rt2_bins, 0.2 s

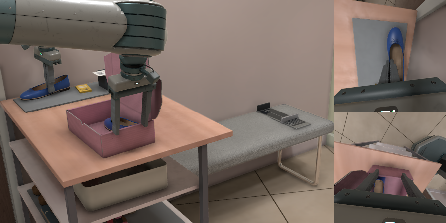R 578 16 827, -3 22 -98, -99 -15 0, 83. L 474 669 780, -3 10 -99, -31 94 11, 3. Base. Camera 178 -1142 1331, 38 85 -36, 90 -42 -5

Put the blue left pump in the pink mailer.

0 128 128 128 128 128 128 88 128 122 145 128 128 119 255 128 128 128
